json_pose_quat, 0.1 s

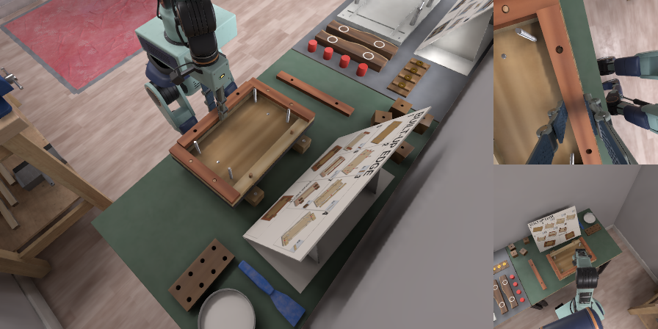R 302 -148 103, 0 0 -100, -100 0 0, 31. Base. Camera 734 -465 706, -35 34 -87, 75 66 -5
{"arm": {"position": [0.302, -0.148, 0.103], "rotation": [0.000, -0.706, 0.708, -0.002], "gripper": 0.031}, "base": [0.000, 0.000, 0.000]}

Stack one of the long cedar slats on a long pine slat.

{"arm": {"position": [0.302, -0.148, 0.102], "gripper": 0.000}}
